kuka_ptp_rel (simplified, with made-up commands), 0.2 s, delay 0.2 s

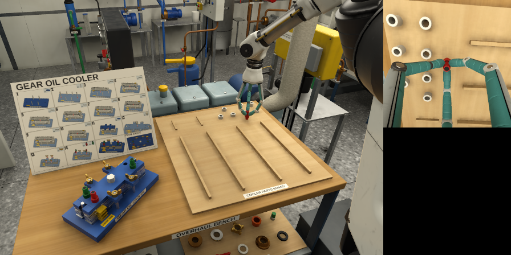R joints 61 110 -106 90 103 -47 -115, 120 -787 896, 0 0 -100, 3 100 0, 9, tips 0 -11 199, 9 5 199, -9 5 199. Torso joints 498. Base. Camera 244 213 1483, 9 -82 -56, -99 -12 1

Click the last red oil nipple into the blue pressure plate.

PTP_REL {A1 -0.66, A2 3.50, A3 5.83, A4 4.09, A5 -1.13, A6 -5.04, A7 -0.42}
GRIP(0.0)
